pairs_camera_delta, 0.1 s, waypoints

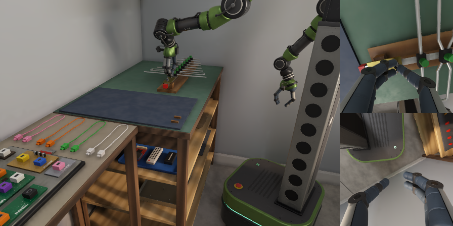R 659 -59 1516, -9 87 49, -76 -38 53, 30, tips 0 -24 146, 12 23 147, -12 23 147. L 4 -209 1341, -1 90 43, 56 -35 75, 0, tips 0 10 146, 12 -7 147, -12 -7 147. Base. Camera 1260, 0 -91 -42

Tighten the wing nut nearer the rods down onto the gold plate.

R: position x=+0 y=+0 z=+1 rotation rx=+0.1 ry=+0.0 rz=+0.1 grip=-1 thumb thumb_x=+0 thumb_y=+0 thumb_z=+1 | L: position x=+0 y=+1 z=+0 rotation rx=+0.0 ry=+7.3 rz=+3.3 thumb thumb_x=+0 thumb_y=-9 thumb_z=-3 index index_x=+0 index_y=+5 index_z=-3 middle middle_x=+0 middle_y=+4 middle_z=-2 | base forward=+0 left=+0 turn_left=+0.0
